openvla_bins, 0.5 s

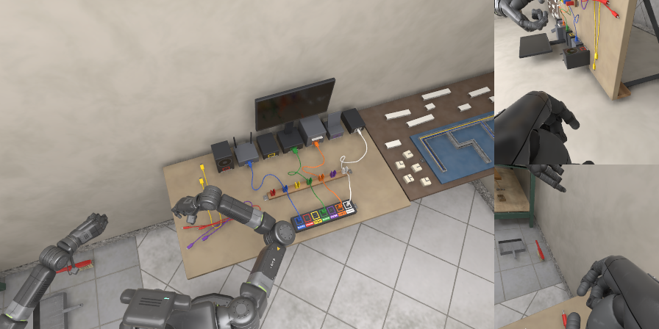R -254 226 1321, -13 71 69, -88 -40 25, 12, tips 17 28 106, 17 67 108, 6 44 74, -10 40 66, -22 40 59. L -606 219 1311, -23 -45 86, -96 27 -11, 29, tips 15 -16 124, 15 -77 126, 6 -44 74, -10 -40 66, -22 -39 60. Base. Camera 1461, -4 -48 -88

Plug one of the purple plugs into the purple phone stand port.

127 128 128 128 128 128 33 128 128 128 128 128 128 128 128 128 128 128 128 128 128 128 127 128 129 128 128 128 77 128 128 128 128 128 128 128 128 128 128 128 128 128 128 128 153 193 68
